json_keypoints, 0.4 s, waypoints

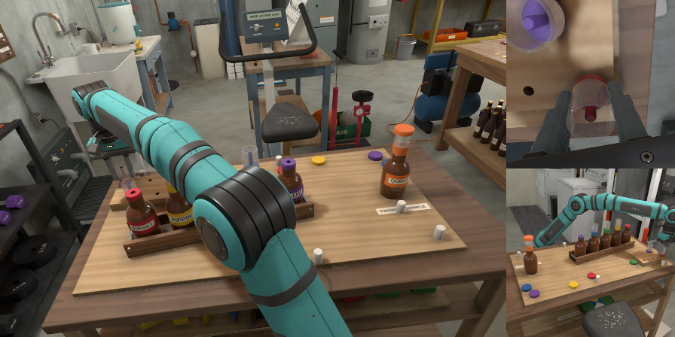R 628 722 68, 0 0 -100, -37 93 0, 34. Camera -32 201 553, 81 18 -56, 15 -98 -8
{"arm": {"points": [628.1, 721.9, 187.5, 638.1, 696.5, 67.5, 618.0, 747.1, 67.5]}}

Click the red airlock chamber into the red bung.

{"arm": {"points": [608.1, 705.4, 261.8, 611.3, 696.1, 141.8, 604.2, 714.7, 141.8]}}
